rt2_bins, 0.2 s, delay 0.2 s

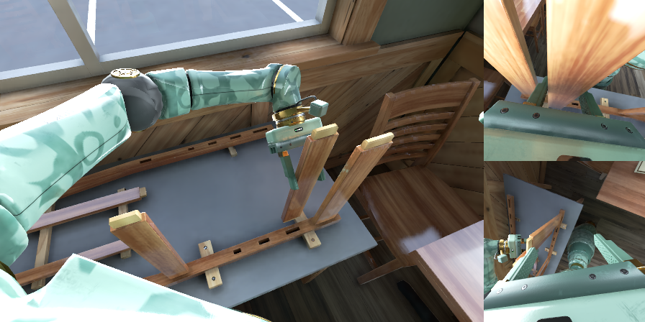R 434 -288 1175, 7 27 -96, -35 -90 -28, 110. L 419 -33 987, -62 -48 -61, -61 80 -1, 54. Base. Head 17 53. Camera 123 22 1408, 57 18 -80, 29 -96 0

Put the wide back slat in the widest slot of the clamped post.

0 128 128 128 128 128 128 0 122 124 125 128 128 128 154 128 128 128 128 128
